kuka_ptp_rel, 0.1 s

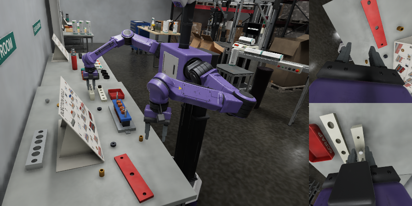R joints 113 48 46 84 -49 -78 -42, 561 -339 71, 0 0 -100, 100 0 0, 28. L joints 150 98 41 112 -47 -128 -56, 401 469 179, 0 0 -100, 88 -48 0, 54. Torso joints 781. Base. Camera 677 1049 635, -37 -82 -44, -93 37 8

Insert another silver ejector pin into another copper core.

R: PTP_REL {A1 -0.08, A2 -0.08, A3 0.02, A4 -0.12, A5 0.05, A6 -0.02, A7 -0.05}
R: GRIP(0.0)
